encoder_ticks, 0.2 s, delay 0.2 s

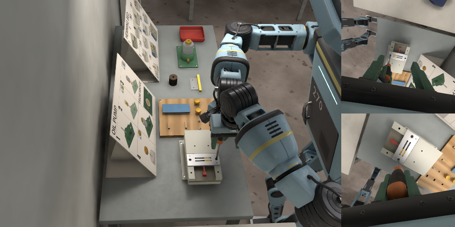R joints 102 7 -84 88 90 -96 -142, 432 32 227, 0 0 -100, 68 -73 0, 29. L joints 116 38 -82 99 -74 100 154, 453 164 346, 0 -9 -100, 100 0 0, 60. Torso joints 497. Base. Camera 667 791 1193, -5 -66 -75, -100 5 3
3211,2131,1092,3055,3068,954,437,29,3365,2483,1118,3175,1202,3181,3800,60,497,0,0,2048

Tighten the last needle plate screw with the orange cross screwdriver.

3210,2132,1084,3060,3065,962,429,0,3364,2483,1118,3175,1202,3180,3800,60,497,0,0,2048
